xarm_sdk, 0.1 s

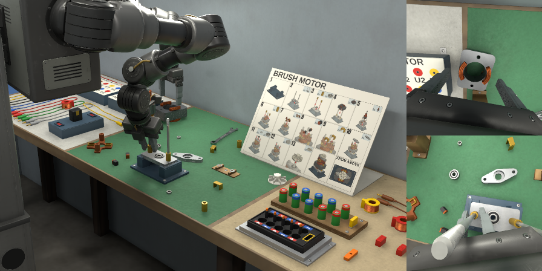R 372 -5 949, 37 22 -90, 51 -86 0, 25. L 660 298 965, 0 0 -100, -3 -100 0, 104. Base. Camera -479 -1361 1678, 57 72 -40, 79 -61 1
right.set_servo_cartesian([371.7, -4.9, 949.2, -180.0, -25.8, 30.6])
right.set_gripper_position(192)
left.set_servo_cartesian([660.1, 298.1, 965.5, -179.9, 0.1, -2.0])
left.set_gripper_position(805)
base.move(0.0, 0.0, 0.0)

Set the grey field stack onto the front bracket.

right.set_servo_cartesian([371.9, -4.5, 949.3, -179.8, -25.8, 30.6])
right.set_gripper_position(230)
left.set_servo_cartesian([660.2, 298.1, 965.4, -179.9, 0.1, -2.0])
base.move(0.1, 0.0, 0.0)
